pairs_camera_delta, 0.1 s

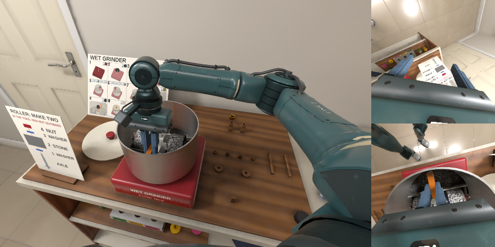R -96 70 487, -4 87 50, -97 -15 17, 13. L -477 95 213, -29 45 84, -65 -74 17, 96. Base. Camera 1428, 0 -75 -66

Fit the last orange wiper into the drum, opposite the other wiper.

R: position x=+0 y=+9 z=+8 grip=-13 | L: position x=+0 y=+0 z=+0 | base forward=+0 left=+0 turn_left=+0.0
